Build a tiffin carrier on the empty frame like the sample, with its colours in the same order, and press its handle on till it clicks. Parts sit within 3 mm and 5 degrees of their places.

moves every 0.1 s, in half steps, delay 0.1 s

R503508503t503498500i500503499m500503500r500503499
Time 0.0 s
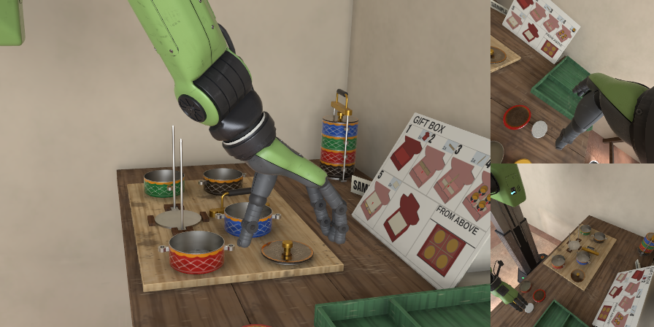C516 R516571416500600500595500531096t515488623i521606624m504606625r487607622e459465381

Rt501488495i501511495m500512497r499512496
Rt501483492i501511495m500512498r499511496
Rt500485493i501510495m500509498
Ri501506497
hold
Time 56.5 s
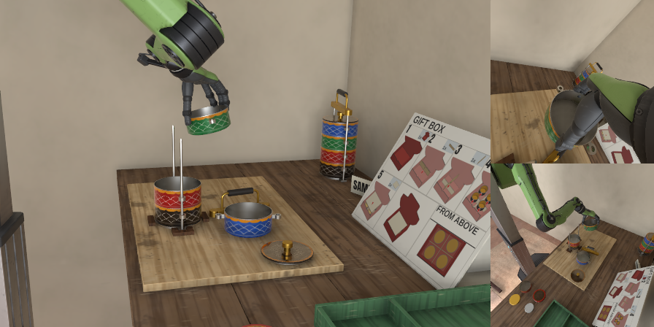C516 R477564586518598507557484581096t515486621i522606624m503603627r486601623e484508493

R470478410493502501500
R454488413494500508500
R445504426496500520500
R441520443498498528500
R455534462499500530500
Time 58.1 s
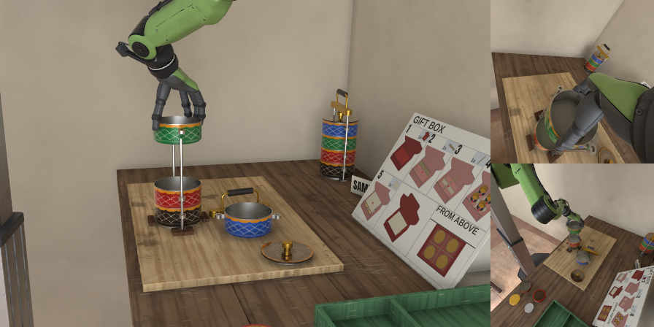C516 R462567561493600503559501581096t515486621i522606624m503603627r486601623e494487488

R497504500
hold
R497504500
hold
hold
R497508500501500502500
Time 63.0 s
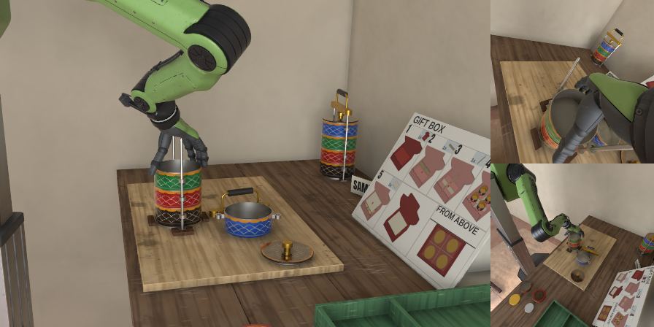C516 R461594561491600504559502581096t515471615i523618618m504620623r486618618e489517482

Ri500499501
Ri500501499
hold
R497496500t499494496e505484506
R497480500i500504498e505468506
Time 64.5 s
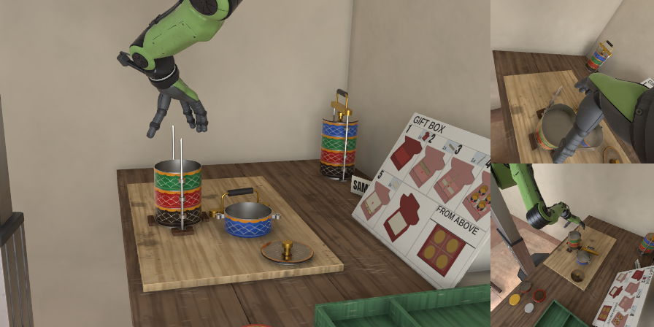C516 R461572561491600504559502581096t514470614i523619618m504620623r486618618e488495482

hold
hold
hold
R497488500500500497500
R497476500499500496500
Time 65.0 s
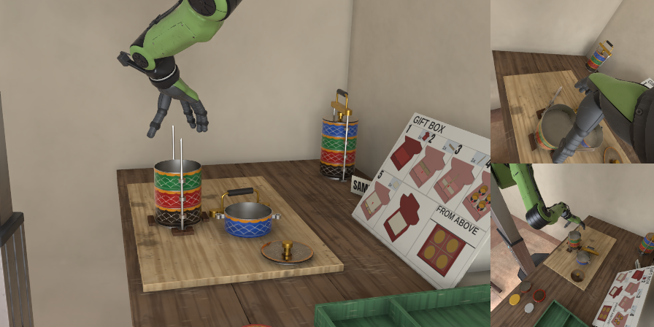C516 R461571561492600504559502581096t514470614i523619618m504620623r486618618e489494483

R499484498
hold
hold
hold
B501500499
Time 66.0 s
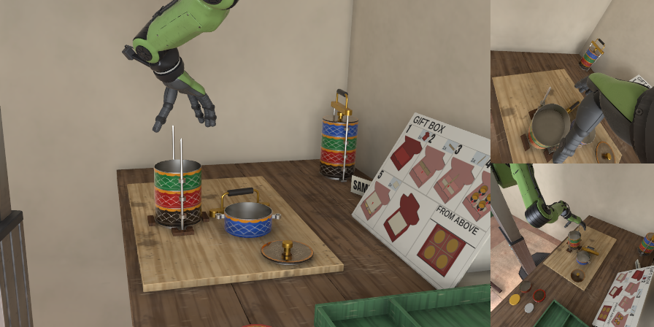C516 R467569559493600504566502575096t514470614i523619618m504620623r486618618e491491481

hold
hold
hold
hold
R498504504
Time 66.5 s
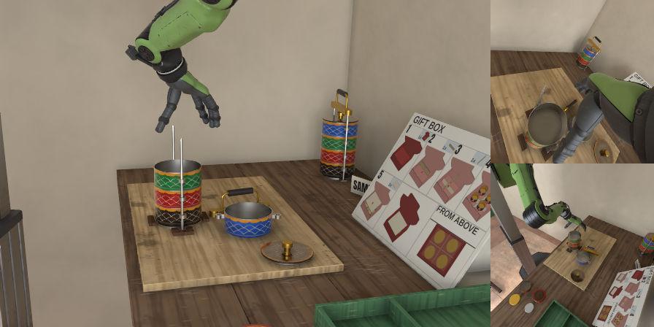C516 R468569558493600504566501575096t514470614i523619618m504620623r486618618e491491480

hold
hold
hold
R507508499502508499500
R517512504502518499500
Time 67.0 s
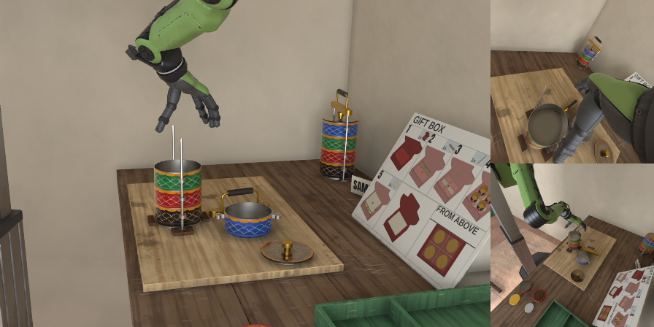C516 R468569558494600504568501573096t514470614i523619618m504620623r486618618e491491480

R526516506504526499500
R532518504504532499500
R535520501503534497500
R537522500503534497500
R538524499503536497500
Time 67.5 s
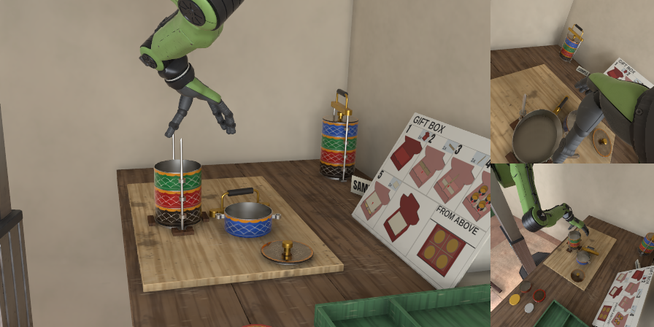C516 R478573559496600508586499551096t514470614i523619618m504620623r486618618e485500478

R538524499503536497500
R539526496500534497500
R540528492500534497500
R538528489500536497500
R538528489500536497500
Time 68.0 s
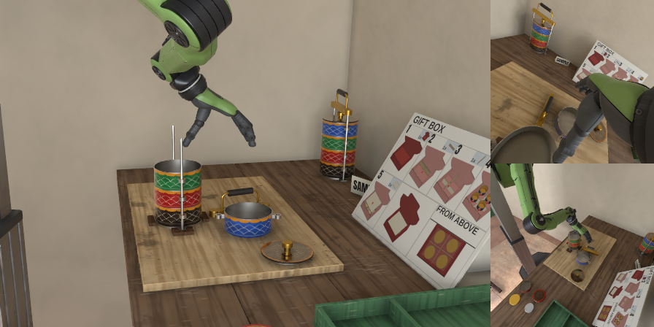C516 R489579557502600510598496520096t514470614i523619618m504620623r486618618e480509479

R536530490500536497500
R535532489500534497500
R532532488500534497500
R529534488500536497500
R526536488500536497500
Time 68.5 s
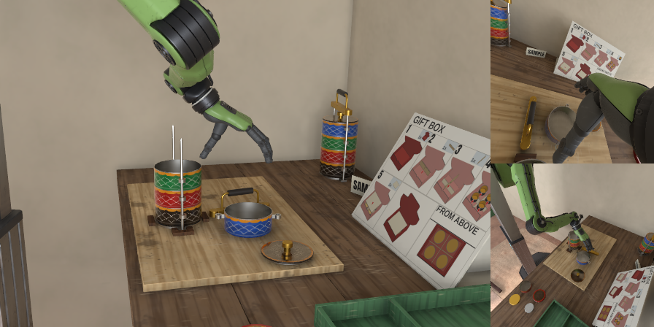C516 R499587554507599509599494487096t514470614i523619618m504620623r486618618e475516483

R521538487502536499500
R516540489502536499500
R514542488502534499500
R511544491502534499500
R509544492502534499500
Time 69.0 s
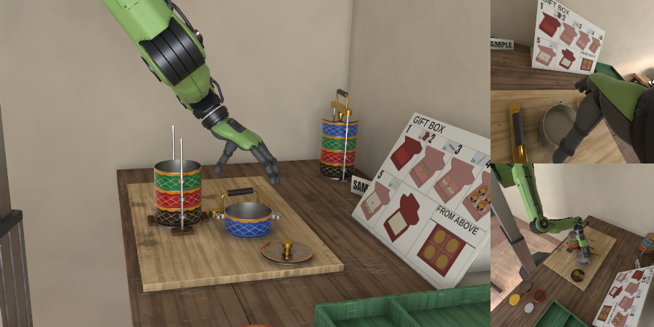C516 R504597551510599507589495455096t514470614i523619618m504620623r486618618e469524490

R505544493502534499500
R502540496502530499500
R499532498500522500500
R497524500500516500500
hold
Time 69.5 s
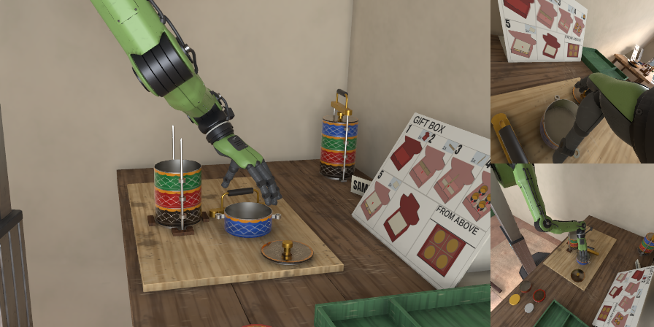C516 R506605549511599506575495434096t514470614i523619618m504620623r486618618e464529498

hold
hold
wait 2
R498506504
hold
hold
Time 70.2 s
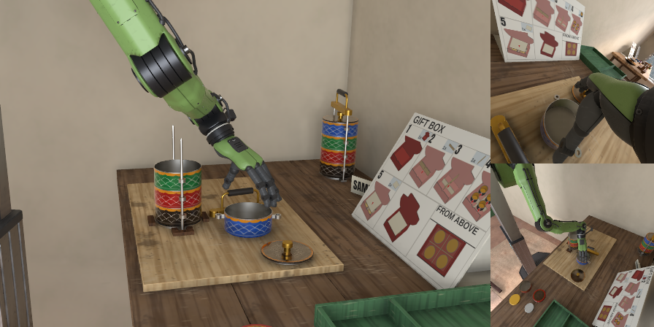C516 R506605549511599506575495434096t514470614i523619618m504620623r486618618e464529498

hold
R497520503501502502500
R498536501501504504500
R500546503501504504500
R500548503502504506500
R497540503
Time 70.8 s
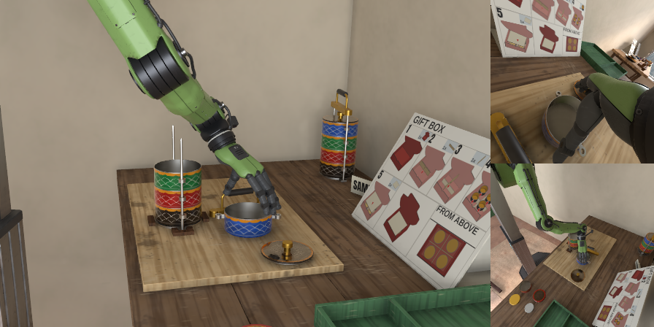C516 R506612549509599506573498432096t514470614i523619618m504620623r486618618e461531502

R496530501501502502500
R498516501
R498510501500500500500
hold
hold
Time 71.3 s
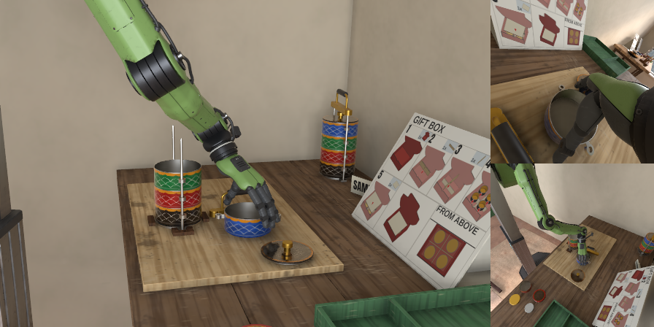C516 R506616549507600507572500431096t514470614i523619618m504620623r486618618e460532504

Rt504500501i499493504m500493502r501493502
Rt504507505i499490505m500489504r501489504
Rt503515507i499490504m500489503r500489504
Rt499515506i500490504m500489503r500489503
Rt498516504m500489502r500489503
Rt497511503i500491503m500489502
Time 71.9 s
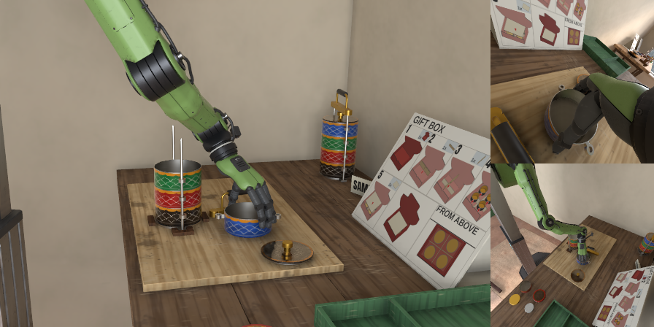C516 R506616549507600507572500431096t518484622i522607624m504607627r487604622e460532504

Rt495509501m500488501r501490501
Rt495512501r501489502
Rt495515502i500495501m500488501r501491501
Rt495514502
Rt493512502i499494502r501490501
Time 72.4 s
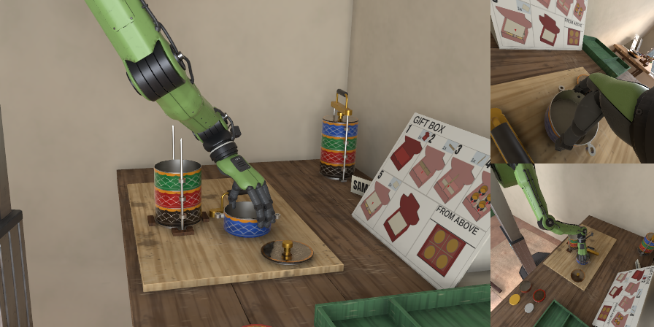C516 R506616549507600507572500431096t515486621i522604624m503604628r487601623e461532504

hold
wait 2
Rt496510501
R497510503t497511502
hold
hold
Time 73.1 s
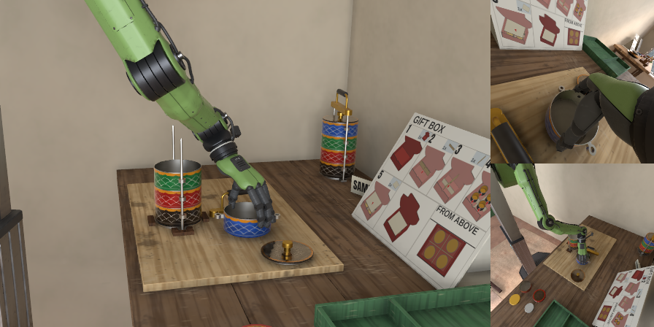C516 R506616549507599507572500431096t513485621i522605624m503603628r487601623e461532504

Ri499494502
Rm500489501r501491501
R495498504499500498500
R495474504499500496500
R495454507498492494500
R494450508497478497500
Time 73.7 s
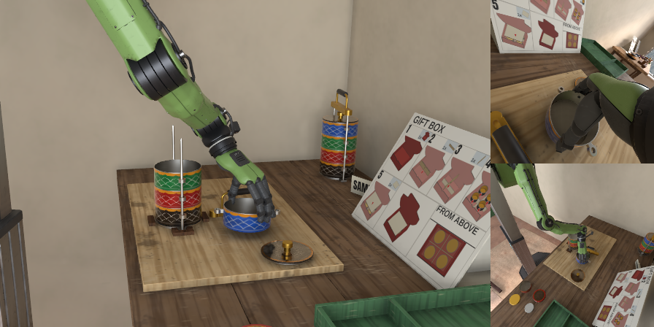C516 R506610549509599506574497433096t513485621i521605625m502603628r486601623e463530500

R491452511499470498500
R488452513499466498500
R482454516499464498500
R477454517499462498500
R476454518499462498500
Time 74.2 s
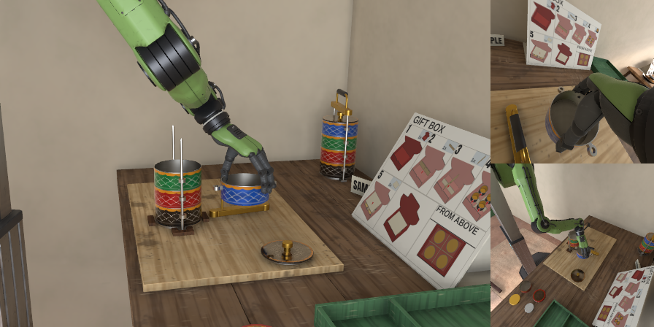C516 R503595552509599508591495460096t513485621i521605625m502603628r486601623e469524489

R473456518499464498500
R469456519499464498500
R464456520500464500500
R462458520500462500500
R459460517500462500500
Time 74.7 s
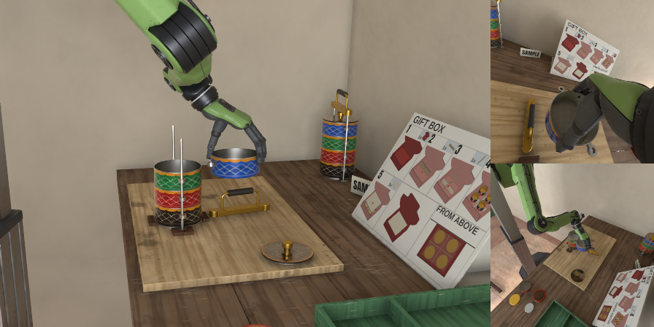C516 R495581557507599510600494494096t513485621i521605625m502603628r486601623e476515483

R455460518500464500500
R452462518500464500500
R452464518500464500500
R452466515500462500500
R451468513500462500500
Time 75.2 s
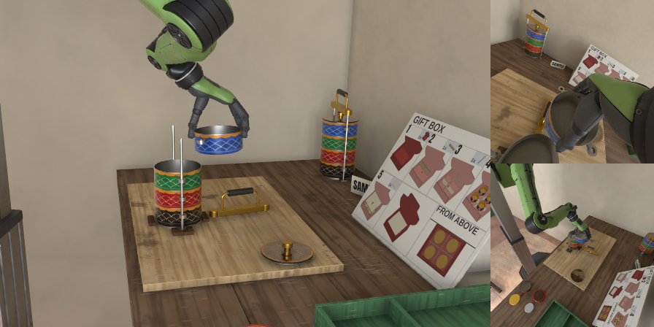C516 R484569561504599511596493528096t513485621i521605625m502603628r486601623e483505481

R449470512500464500500
R448474507500464500500
R449478505498464501500
R449484502498464501500
R449492496497464503500
